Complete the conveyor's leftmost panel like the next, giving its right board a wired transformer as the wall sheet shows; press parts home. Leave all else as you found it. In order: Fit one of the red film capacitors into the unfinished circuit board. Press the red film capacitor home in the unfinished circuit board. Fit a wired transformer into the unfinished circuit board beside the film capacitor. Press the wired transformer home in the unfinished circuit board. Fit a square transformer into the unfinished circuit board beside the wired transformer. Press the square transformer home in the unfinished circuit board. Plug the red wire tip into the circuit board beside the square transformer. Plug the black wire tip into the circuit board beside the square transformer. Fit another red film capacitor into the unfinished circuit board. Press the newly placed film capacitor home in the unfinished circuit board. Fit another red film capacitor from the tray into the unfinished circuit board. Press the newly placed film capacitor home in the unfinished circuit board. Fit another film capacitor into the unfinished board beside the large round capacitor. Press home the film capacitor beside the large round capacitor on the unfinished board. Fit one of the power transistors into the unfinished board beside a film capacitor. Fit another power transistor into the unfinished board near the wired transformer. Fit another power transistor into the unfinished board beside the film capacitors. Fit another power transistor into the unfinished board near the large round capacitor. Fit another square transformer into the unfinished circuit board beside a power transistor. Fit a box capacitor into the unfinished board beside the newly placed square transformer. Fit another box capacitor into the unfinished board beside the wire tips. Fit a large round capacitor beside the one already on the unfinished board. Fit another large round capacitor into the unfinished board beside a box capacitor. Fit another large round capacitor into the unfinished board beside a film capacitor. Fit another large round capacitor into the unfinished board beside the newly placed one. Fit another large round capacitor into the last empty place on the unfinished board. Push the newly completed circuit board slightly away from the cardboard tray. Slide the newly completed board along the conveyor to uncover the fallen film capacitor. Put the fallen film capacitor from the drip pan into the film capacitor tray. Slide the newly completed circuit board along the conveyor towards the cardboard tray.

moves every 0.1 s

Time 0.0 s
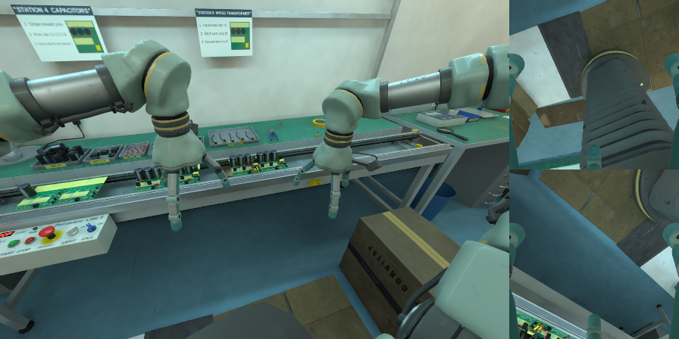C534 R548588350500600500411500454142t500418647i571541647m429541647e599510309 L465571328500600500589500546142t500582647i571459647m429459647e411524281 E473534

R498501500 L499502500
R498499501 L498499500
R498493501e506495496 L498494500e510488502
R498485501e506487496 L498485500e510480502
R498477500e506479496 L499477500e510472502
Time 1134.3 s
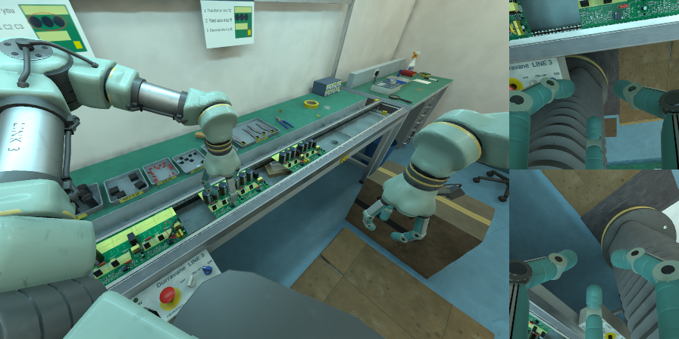C541 R580600314500600501452501412041t500472646i525514647m475514646e621515273 L481604344500600501548500588045t500531646i527484646m474485647e417526336 E522542

B515520427
R501500502 B516520424
B516519423
B516517426
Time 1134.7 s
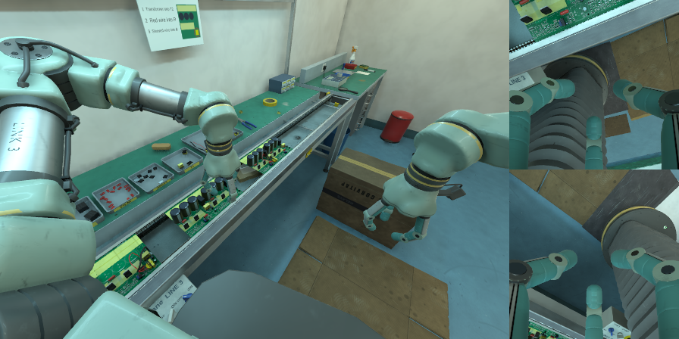C541 R580599314500600501452501412041t500472646i525514647m475514646e623515271 L481604344500600501548500588045t500531646i527484646m474485647e420526338 E522542

B515516432
R502501503 B513515440
B511513449
B509510461
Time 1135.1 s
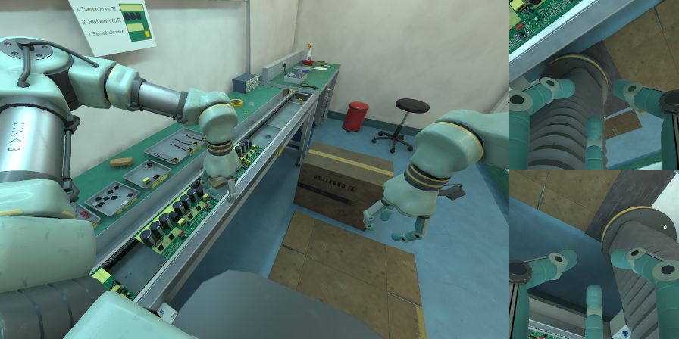C541 R580600314500600501452501412041t500472646i525514647m475514646e622515271 L481604344500600500548500588045t500531646i527484646m474485647e418526336 E522542

B506506474
B502503488
hold
hold
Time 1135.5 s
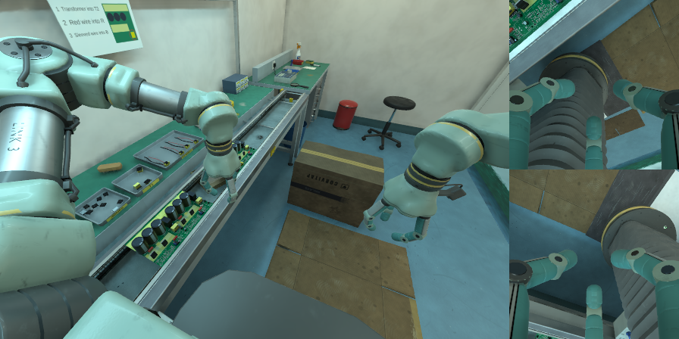C541 R580599314500600501452501412041t500472646i525514647m475514646e622515270 L481604344500600501548500588045t500531646i527484646m474485647e419526338 E522542

hold
hold
hold
hold
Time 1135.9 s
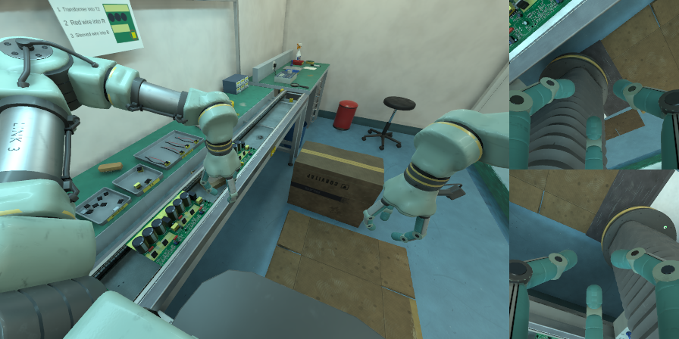C541 R580599314500600501452501412041t500472646i525514647m475514646e622515271 L481604344500600501548500588045t500531646i527484646m474485647e419526338 E522542

hold
hold
R502501502 L480505498500490500500t500494500i495503500m506503500e459505480
L458509494500479500500t500489500i490506500m510506500e436519469
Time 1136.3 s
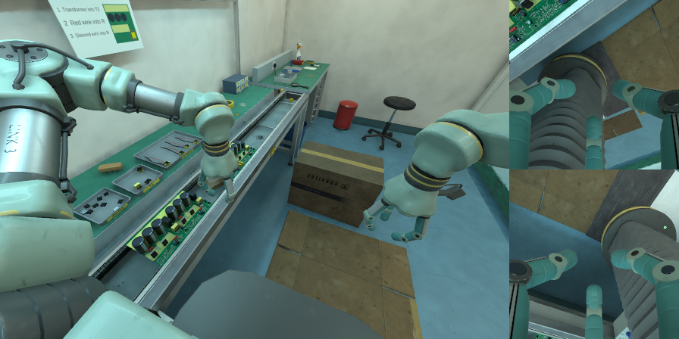C541 R580600314500600501452501412041t500472646i525514647m475514646e621515271 L476605343500600501542499591040t500528646i525485646m476486647e417527338 E522542

L442511491500472500500t500489500i490506500m510506500e422534459
L440511490500471500500t500489500i490506500m511506500e424534451
L441511490500471500500t500497499i496502498m504502498e427537444
L443511490499471500500t500488495i485509492m516509492e432541438
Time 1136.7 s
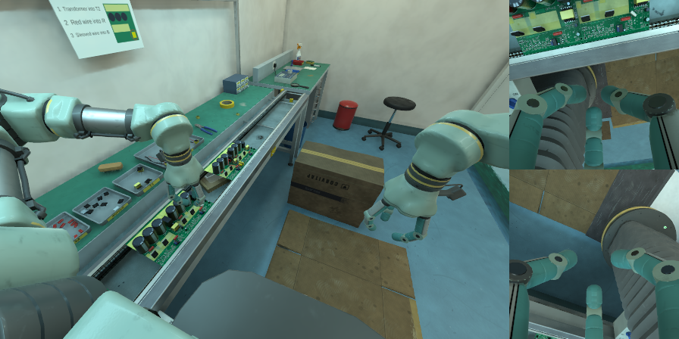C541 R580600314500600501452501412041t500472646i525514647m475514646e623515271 L454608339501600501506499600017t500517646i515491646m486492646e395539325 E522542

L444510490499471500500t500496500i496502500m503502500
L444510491499471501500t500498502i500500502
L444511491499472501500t500501503i503499504
L444512491499472501500t500492496i490506494m510506494
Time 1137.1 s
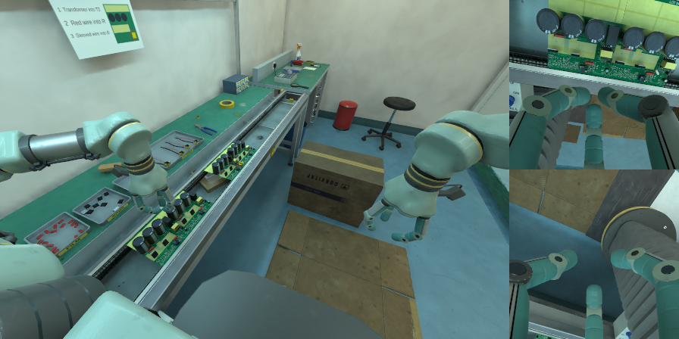C541 R580600314500600501452501412041t500472646i525514647m475514646e622516271 L432612335500600501469500595010t500513647i512493646m490494646e378552307 E522542

L444512491499472500500t500499500i499501501m500500501
L444512491500471500500e475554420
L443511490500471500500e481549419
L443511490500471501500e487541423
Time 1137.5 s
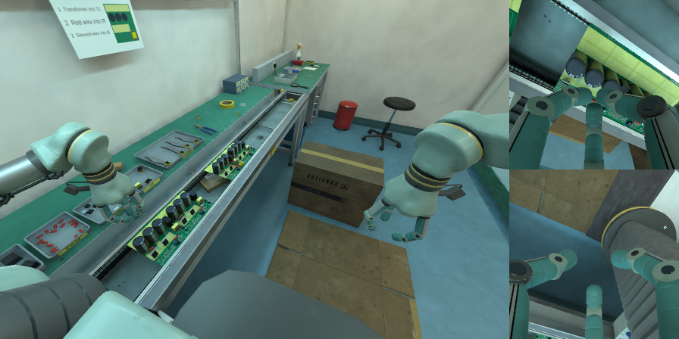C541 R580600314500600501452501412041t500472646i525514647m475514646e623516271 L410616330501600501436500577007t500512646i510495647m490494647e370567286 E522542

L443511490499471501500i501499500m499499500e490526426
L442512491499471501500e493517430
L441511491499471500500e495510433
L441511491500471500500e497505436
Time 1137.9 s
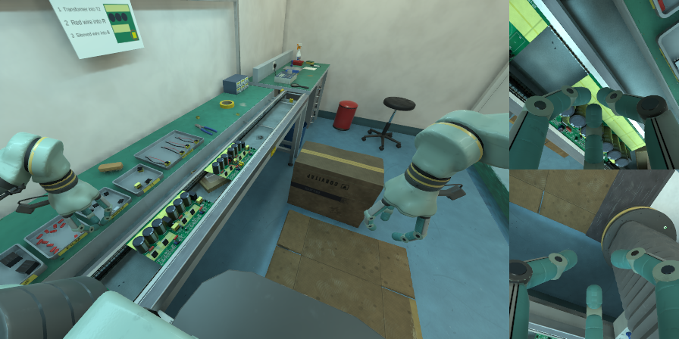C541 R580600314500600501452501412041t500472646i525514647m475514646e623516271 L388619326501600500412501548008t500512647i511494647m490494647e368573270 E522542

L442511490500472501500
L442512490500472501500
L442512490500471501500
L442512490500471500500e502502458
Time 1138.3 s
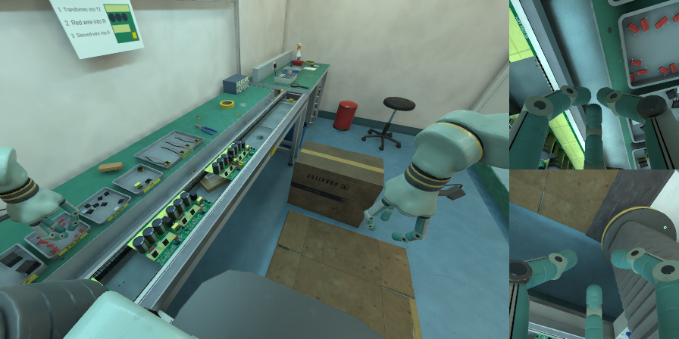C541 R580600314500600501452501412041t500472646i525514647m475514646e623516271 L366623322500600500401500513009t500512647i511494647m490494647e367573260 E522542

L442512490500471500500
L442512490500471500500
L442513490500471500500e501498477
L442512491500471501500
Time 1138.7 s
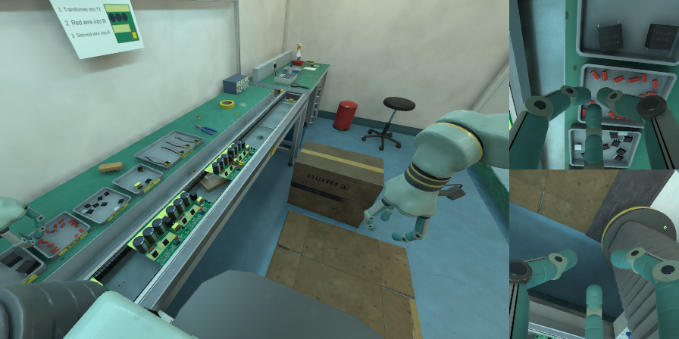C541 R580600314500600501452501412041t500472646i525514647m475514646e623516271 L344627317501600500403501475009t500512647i511494647m490494647e367573257 E522542

L442511491499472501500
L444511491500472501500
L453510492500476500500
L465509494500482500500
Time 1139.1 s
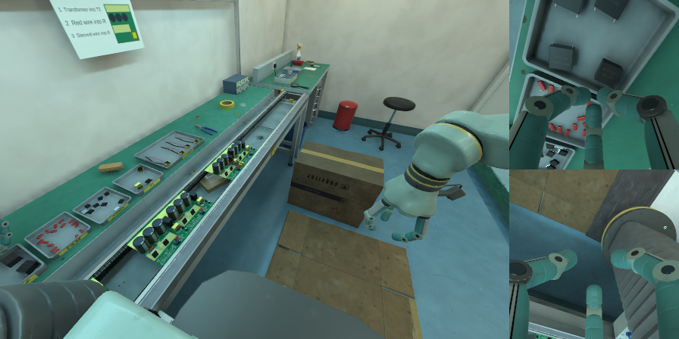C541 R581600314500600501452501412041t500472646i525514647m475514646e623516271 L324630313501600500417501444009t500512647i511494647m490494647e367572262 E522542

L481506498500490500500
hold
hold
hold
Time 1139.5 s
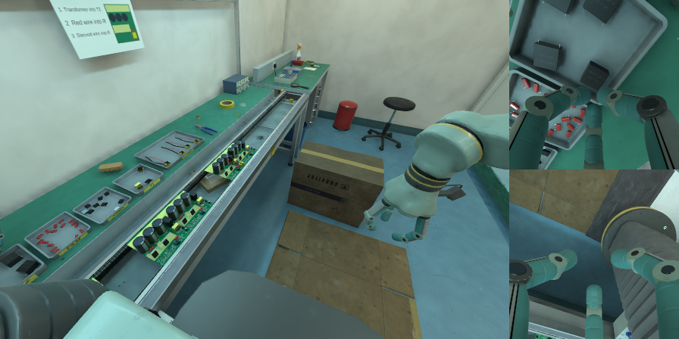C541 R581600314500600501452501412041t500472646i525514647m475514646e623516271 L320631313501600501420501440009t500512647i511494647m490494647e367572265 E522542

hold
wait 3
L501503503
L501503504
hold
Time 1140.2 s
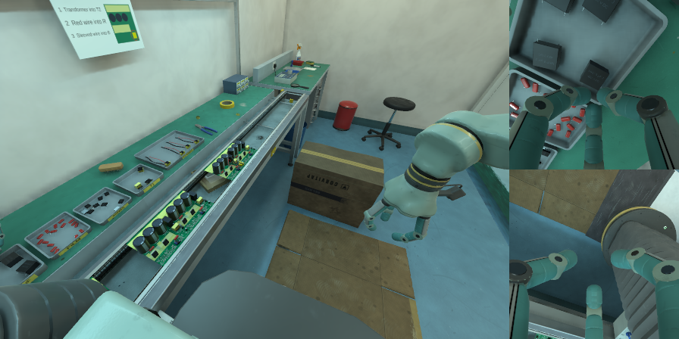C541 R581600314500600501452501412041t500472646i525514647m475514646e623516271 L320631313500600501420501440009t500512647i511494647m490494647e367572266 E522542

hold
hold
L502515500499500501500e501511483
L502526499e503518483
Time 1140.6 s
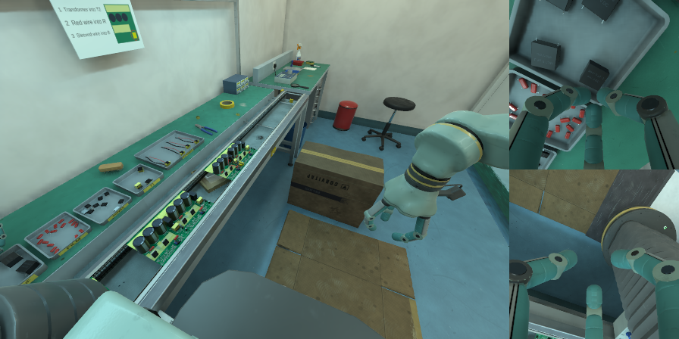C541 R581600314500600501452501412041t500472646i525514647m475514646e623516271 L320633313500600500420500440009t500512647i511494647m490494647e367572266 E522542

L502531498
L502526499
L502519500
L502514501
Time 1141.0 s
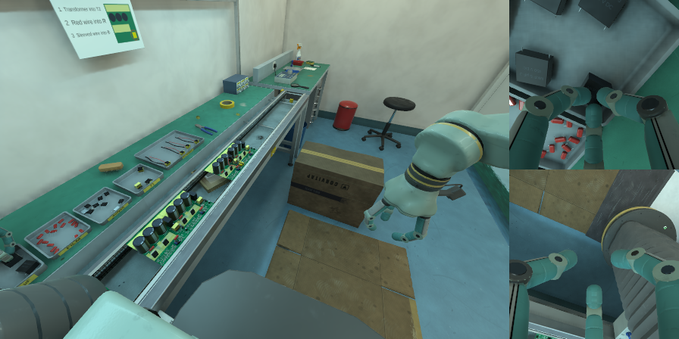C541 R581600314500600501452501412041t500472646i525514647m475514646e623516271 L320641312500600500420499440009t500512647i511494647m490494647e369578266 E522542

hold
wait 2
Lm499500500
hold
Lt500501500
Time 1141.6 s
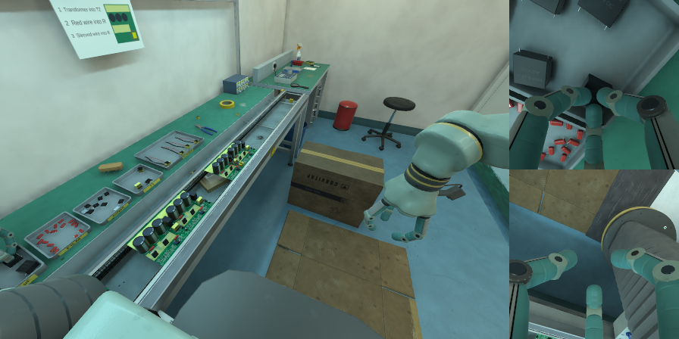C541 R580600314500600501452501412041t500472646i525514647m475514646e623516271 L320642313499600500420499440008t500512646i510494646m489494646e369579266 E522542

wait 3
L501502501i501499501
L501502500
L502502498
L503503496
L503503494
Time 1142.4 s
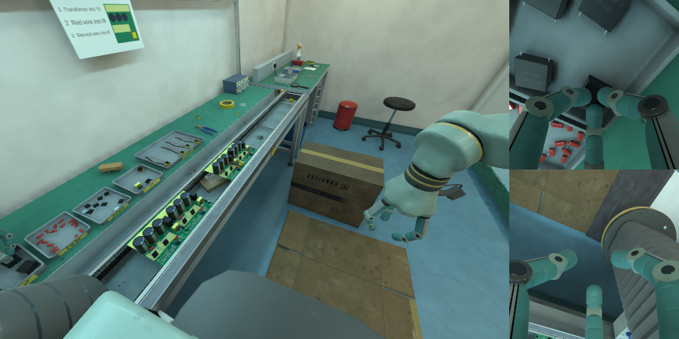C541 R580600314500600501452501412041t500472646i525514647m475514646e623516271 L321642311499600500420499440009t500513646i510494646m489494646e369579265 E522542

L503502492
L502503491
L503503492i502500501
L503503492
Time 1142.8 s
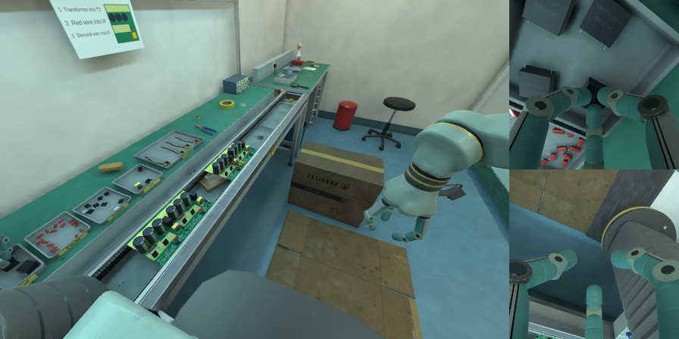C541 R580600314500600501452501412041t500472646i525514647m475514646e623516271 L321642308499600500420499440009t500513646i510494646m489494646e369579261 E522542

L503503492i503500501
L502503492i503499501
L502502494
L502502495
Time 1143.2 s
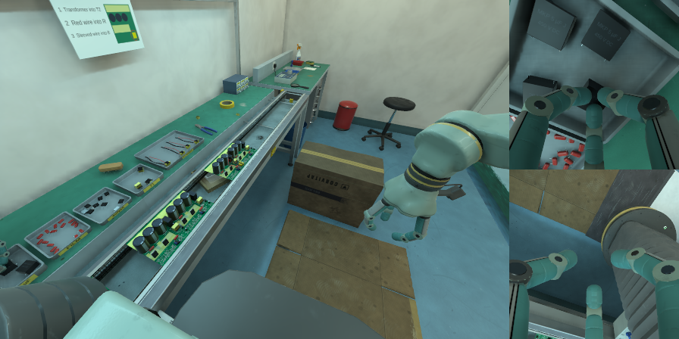C541 R580600314500600501452501412041t500472646i525514647m475514646e623516271 L322642305499600500420499440009t500513646i511494646m489494646e369579258 E522542

Lm500500501
hold
L502503501
hold
Li501499501
Lm500499500
L501501501
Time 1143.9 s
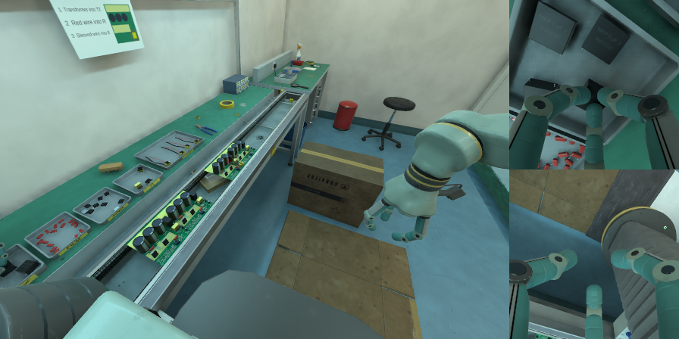C541 R580600314500600501452501412041t500472646i525514647m475514646e623516271 L322642304499600500420499440009t500513646i511494647m489494647e369579257 E522542

L501498501
L501496502
L502494502t500504500i504498500m496498500
L502493502t500513500i510494499m489494500
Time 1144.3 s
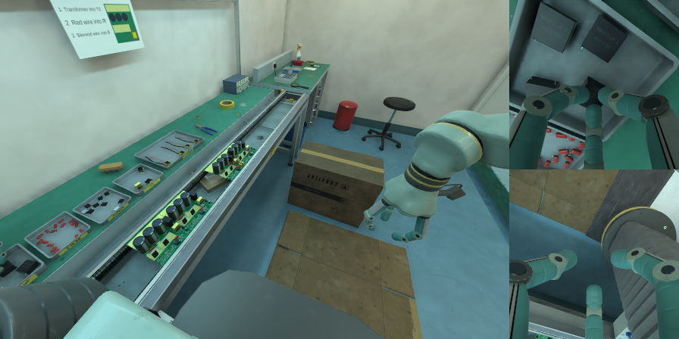C541 R581600314500600501452501412041t500472646i525514647m475514646e623516271 L322640304499600500420499440013t500515646i513492647m488493647e369578257 E522542

L501492502t500517500i514492499m485492500
L501492503m487493500
L500492502
L500492502
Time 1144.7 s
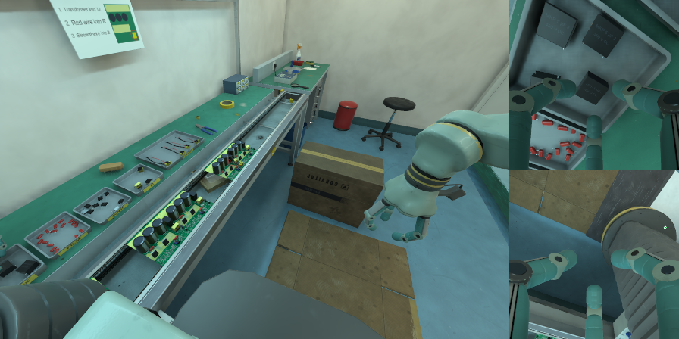C541 R581600314500600501452501412041t500472646i525514647m475514646e623516271 L321637305499600500420499440043t500530646i526485646m475485647e368576257 E522542

L500492502
L501495502
hold
hold
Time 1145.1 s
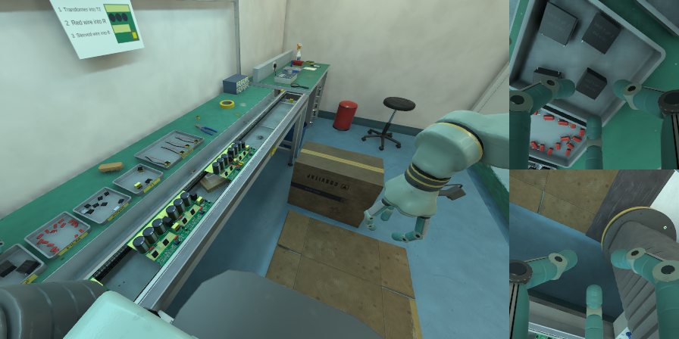C541 R581600314500600501452501412041t500472646i525514647m475514646e623516271 L321635305499600500420499440045t500530646i527485647m474485647e368574257 E522542

hold
L501513504500502499500
L501523506500505499500
L501526506
